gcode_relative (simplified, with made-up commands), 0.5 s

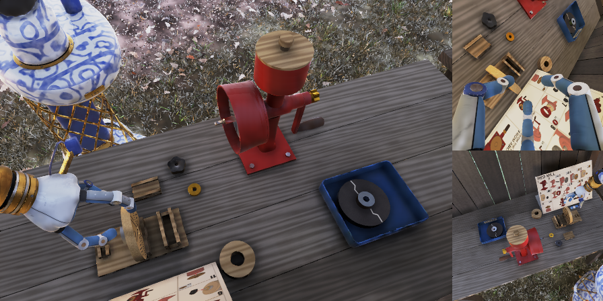R 631 -102 208, 30 52 -80, 95 -16 25, 53, tips 0 -34 146, 30 17 146, -30 17 146. Base. Camera 917 -89 734, -40 36 -84, 67 74 -1

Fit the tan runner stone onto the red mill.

G91 G1 X-27.0 Y-50.3 Z-8.2 A11.9 B-7.7 C1.8 S51.8
M100 (thumb) 0.0 -3.0 1.3
M100 (index) 2.2 0.9 1.3
M100 (middle) -2.1 1.0 1.3
